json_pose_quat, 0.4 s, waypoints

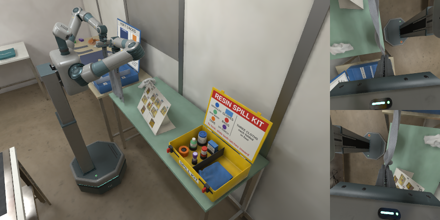R 390 -89 1240, -12 5 -99, 99 -1 -12, 3. L 392 154 1262, -12 -5 -99, -99 1 12, 2. Base. Camera -166 -1659 2094, 43 65 -63, 82 -57 -4
{"right": {"position": [0.390, -0.089, 1.240], "rotation": [0.062, -0.711, -0.700, 0.025], "gripper": 0.003}, "left": {"position": [0.392, 0.154, 1.262], "rotation": [0.059, 0.703, -0.708, -0.027], "gripper": 0.002}, "base": [0.000, 0.000, 0.000]}

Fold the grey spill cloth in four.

{"right": {"position": [0.338, -0.088, 1.231], "rotation": [0.122, -0.704, -0.694, 0.085], "gripper": 0.006}, "left": {"position": [0.339, 0.154, 1.258], "rotation": [0.119, 0.699, -0.700, -0.087], "gripper": 0.000}}
